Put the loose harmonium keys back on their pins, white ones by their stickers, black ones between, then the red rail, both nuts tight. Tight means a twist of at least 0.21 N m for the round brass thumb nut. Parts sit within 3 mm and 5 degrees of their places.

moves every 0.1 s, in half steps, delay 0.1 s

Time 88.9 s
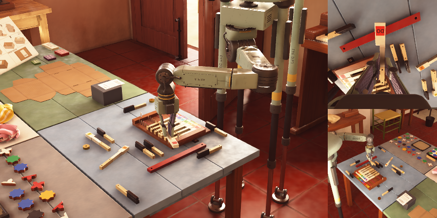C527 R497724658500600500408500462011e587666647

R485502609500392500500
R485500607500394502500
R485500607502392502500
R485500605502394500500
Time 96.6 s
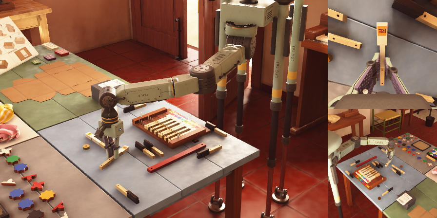C527 R444741644500600500585500447012e533671660

R508440517
R521444540500506500500
R536462562500508500500
R549482587502512500500
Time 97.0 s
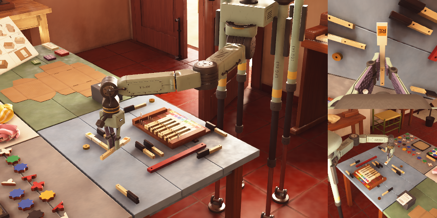C527 R446731648500600499584500445011e536666658

R559492604502514500500
R564500611502514498500
R564502611502514498500e538504485
R564502613502516498500
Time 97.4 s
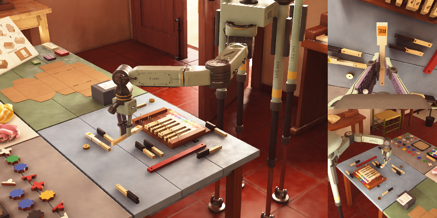C527 R458728667499600499578500438011e547663653

R564500615502516498500
R564502613502516498500
R564502613504516498500
R564502611504514498500
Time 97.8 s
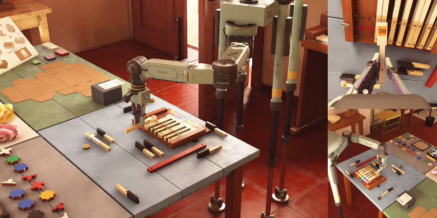C527 R471728690499600499571500430011e552663651

R559500604502512500500
R549500591502512500500
R536502566502510498500
R521506540502506498500
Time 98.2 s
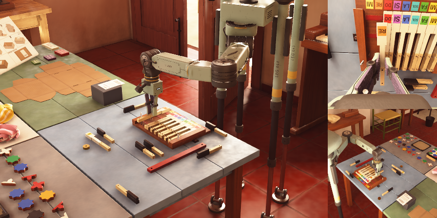C527 R483728711499600499564500423011e551662652

R510510519
R503512506
R500510500
hold
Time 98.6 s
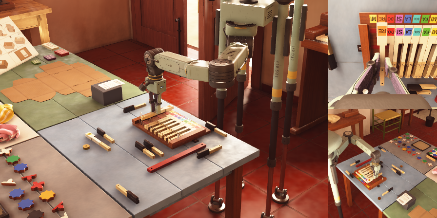C527 R486730717500600500562500422011e549663652

hold
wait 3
R498502500
R498504502
R498508502
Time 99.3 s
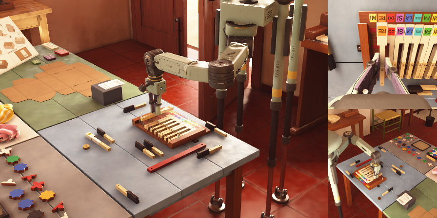C527 R486731717500600500562500422011e549663652

R500510502
R500510500
R500510500
R500510500
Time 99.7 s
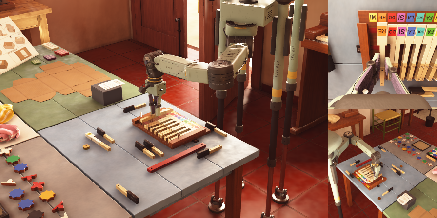C527 R486733717500600500562500422011e549664652

R500510500
R500510500
R500512500
R500512500
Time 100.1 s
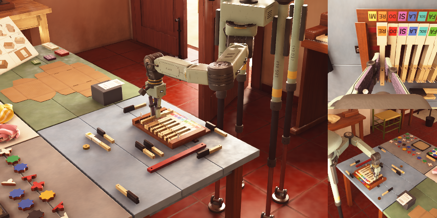C527 R486735717500600500562500422011e549665652

R500510500
R500508500
R500506500
R500504500500500500510
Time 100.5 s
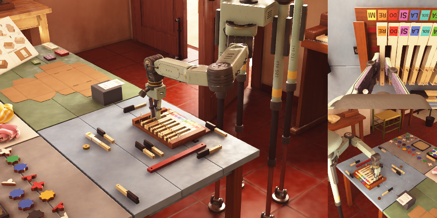C527 R486737717500600500562500422011e549666652

R500502500500500500505
hold
hold
hold
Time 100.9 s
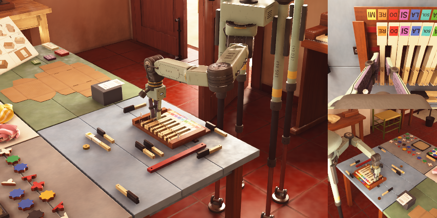C527 R486738717500600500562500422017e549667653

hold
R500490500
R498478498500502500500
R491458493500508500500
R478448485500516500507
R452460468500534500500
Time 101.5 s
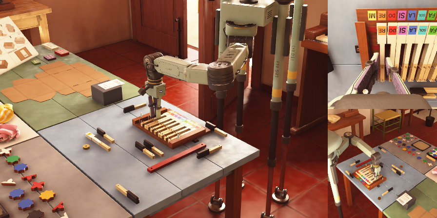C527 R485733716500600500560500420017e549664652

R427480450500552500500
R405494435500566500500
R395498430500574500500
R390500427498578502500
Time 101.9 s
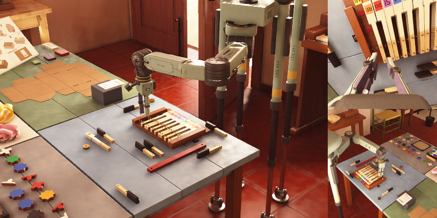C527 R471727707500600501531500405024e545662654

R390502425498578502500
R390502425498578502500
R388502423500580502500
R392508427498578502500
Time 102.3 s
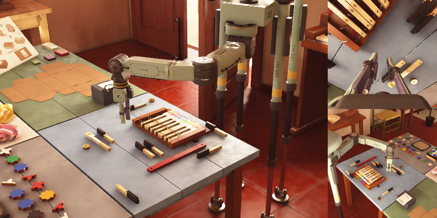C527 R449727692501600501475501403024e533663660

R399516430498574502500
R419526445498560502500
R440530457498544502500
R467526476498524502500
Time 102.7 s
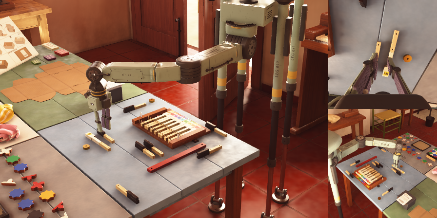C527 R429730678501600501432502427024e518665671

R485516490498510502500
hold
hold
hold
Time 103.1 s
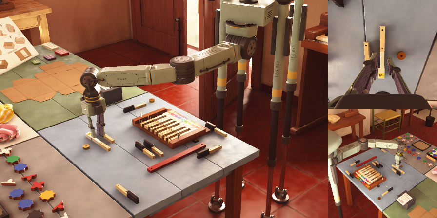C527 R424734675501600501424501435024e514667675

hold
hold
R500504500
R500508500
R502516500
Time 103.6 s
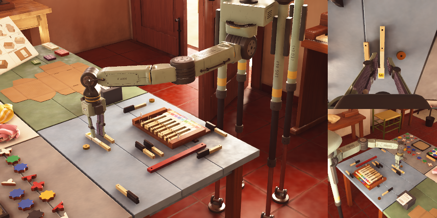C527 R424734675500600500424500435024e514667675

R502524500
R502530500
R500530500
R500520500
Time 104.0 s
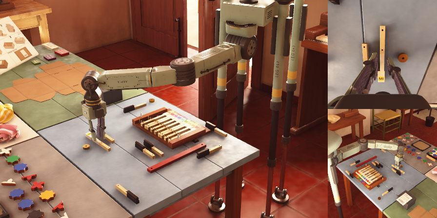C527 R424738675500600500424500435024e514670675

R500508500498500502476
R500502500
R500502500500500500500
hold
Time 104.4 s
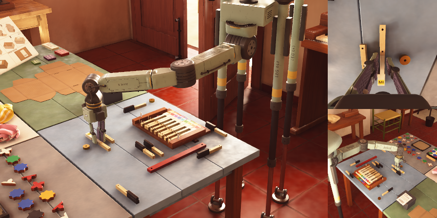C527 R424741675499600500424499435016e515671674

hold
R500492500
R500480502
R504452503500504500500
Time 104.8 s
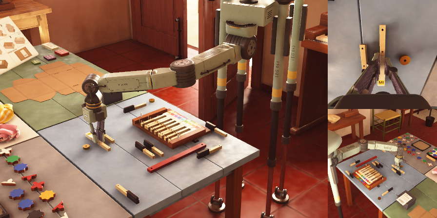C527 R424741675500600500424500435012e515671675

R513432510500510500500
R536432528500528500500
R558446547500546500500
R578470565500564498500e559490453
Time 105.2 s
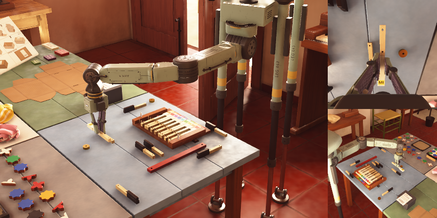C527 R428729678499600500418499442011e518665671

R594490577502576498500
R601500584502584498500
R605500588502586498500
R605500588501586496500
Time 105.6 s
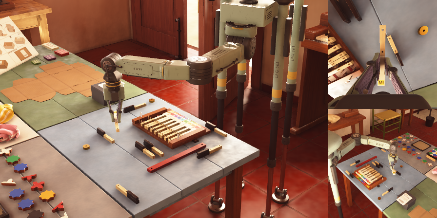C527 R446725692498600499401498489011e531663661

R603502584501582496500
R603502586502584498500
R597502583502580498500
R581506569502568498500
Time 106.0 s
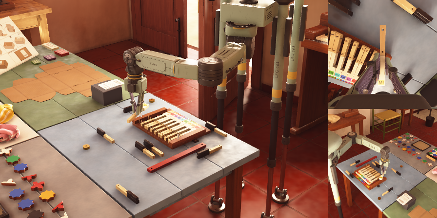C527 R467725710499600499412499547011e540662656

R565512554502554498500
R540520531502532498500
R520526516500516498500
R505522505
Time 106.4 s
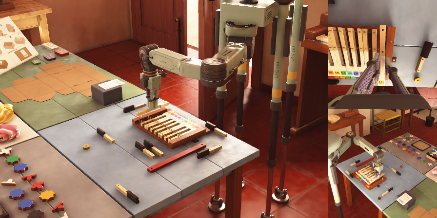C527 R481727721499600500436500577011e543663655

R500514504
hold
R500502500
hold
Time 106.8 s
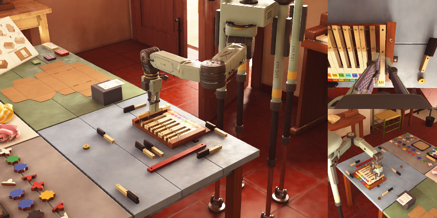C527 R482731722500600500438500578011e542665655

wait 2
R500502500
R498504498
R498508498
R500508498
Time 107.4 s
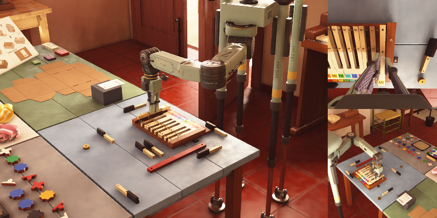C527 R481731722500600500438500578011e542665655

R500510500
R500510500
R500510500
R500510500
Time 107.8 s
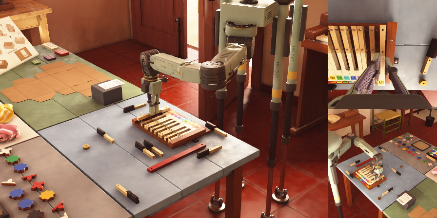C527 R481733722500600500438500578011e542666655

R500510500
R500510500e502514500
R500508500
R500508500
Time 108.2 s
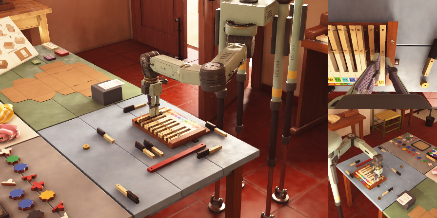C527 R481735722500600500438500578011e542667655

R500508500500500500510
R500500500500500500505
R500500500
hold
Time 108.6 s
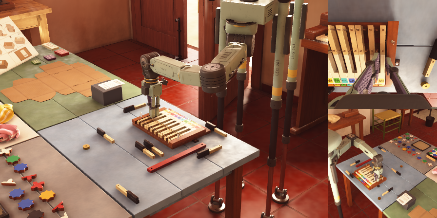C527 R481736722500600500438500578017e542668655

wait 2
R500492500
R502480498
R505464491
R512456482502500500507
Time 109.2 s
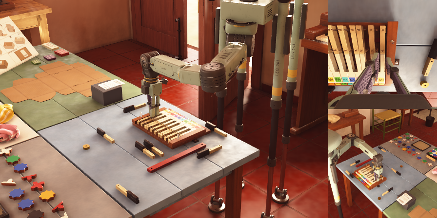C527 R481734722500600500438500578017e542667655

R527466460
R545484436500502500500
R559496418
R567498405
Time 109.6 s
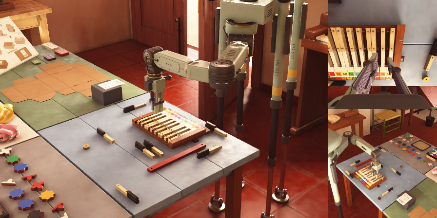C527 R487728714500600500438499579024e552664651

R572500398e631502480
R572500398e628502492
R572500396e629500500
R570500401500502498500
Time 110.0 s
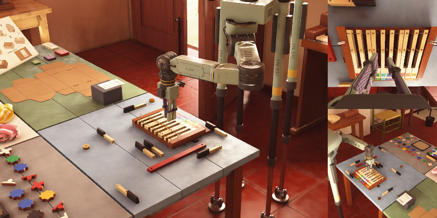C527 R501727694499600501438499579024e579663647

R570502401
R574502396
R570500399
R570500399
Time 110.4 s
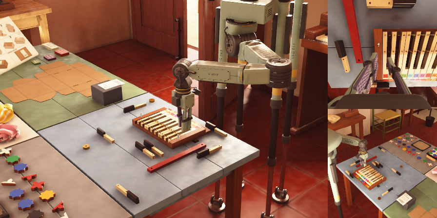C527 R516728673500600501439499579024e604663651

R569506403e579504533
R562512412498502500500
R548518430
R532518452
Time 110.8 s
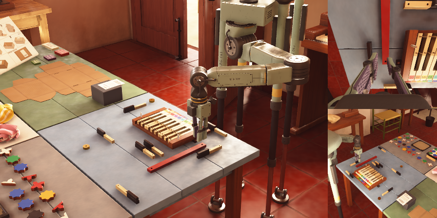C527 R530729653500600501440499580024e621664657

R517520478
R507514489
hold
hold
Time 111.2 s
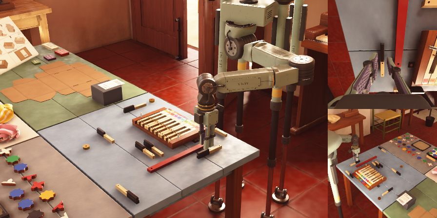C527 R535732646500600500440499580024e624665659

hold
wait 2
R500502500
R500506500
R500516500
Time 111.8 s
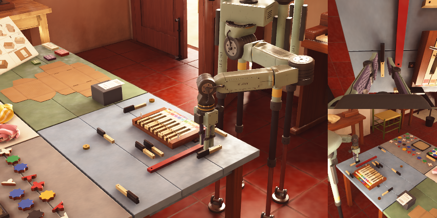C527 R535732646500600500440500580024e624665659

R500522502
R500526502
R498526500
R498518500
